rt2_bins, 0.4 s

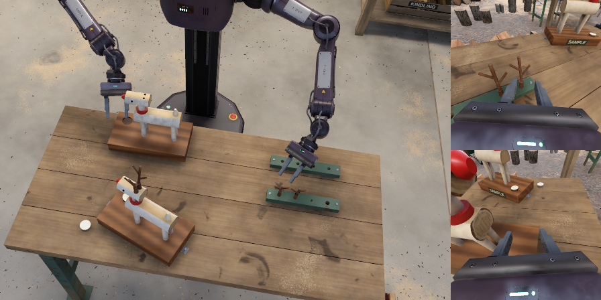R 529 -220 130, 80 17 -57, 21 -98 0, 58. L 660 436 97, 74 -44 -50, -51 -86 0, 37. Base. Camera 1550 259 1547, -55 -3 -83, -15 99 6

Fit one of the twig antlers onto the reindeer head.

0 128 128 128 128 128 128 121 131 135 106 128 128 128 170 128 128 128
